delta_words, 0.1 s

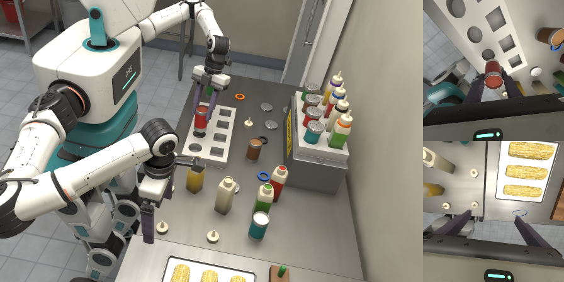R -54 723 529, 0 100 0, -22 0 -98, 128. L 49 782 1039, -14 96 -23, 85 -1 -52, 49. Base. Camera 1780, 7 66 75, 99 -11 0

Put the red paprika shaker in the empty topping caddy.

R right 0 tipaway 0 L right 2 down 24 away 23 tipaway 0 close 10
